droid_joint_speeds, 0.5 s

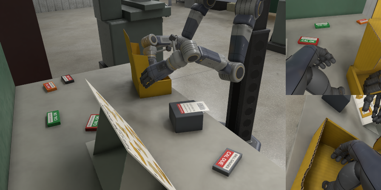R joints -15 38 -16 66 37 -76 -47, 510 90 826, 0 1 -100, 24 97 1, 56, tips 15 12 125, 21 82 125, 4 83 126, -12 83 122, -27 86 109. L joints 36 32 -16 86 49 -82 8, 568 240 934, 6 -64 -76, -100 -9 0, 59, tips 15 -10 124, 21 -84 125, 4 -84 125, -13 -85 122, -27 -87 109. Torso joints 574. Base. Camera 837 1224 1380, -20 -87 -46, -97 25 -6

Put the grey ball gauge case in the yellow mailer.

[-0.07, -0.19, 0.02, 0.28, -0.48, 0.17, 0.78, 0.36, 0.000, -0.006, 0.000, 0.000, 0.006, 0.000, 0.000, 0.005, 0.000, 0.000, 0.008, 0.000, 0.000, 0.005, 0.000, 0.00, 0.00, 0.00, 0.00, 0.00, 0.00, 0.00, 0.38, 0.000, 0.000, 0.000, 0.000, 0.000, 0.000, 0.000, 0.000, 0.000, 0.000, 0.000, 0.000, 0.000, 0.000, 0.000, 0.000, 0.000, 0.000, 0.000]
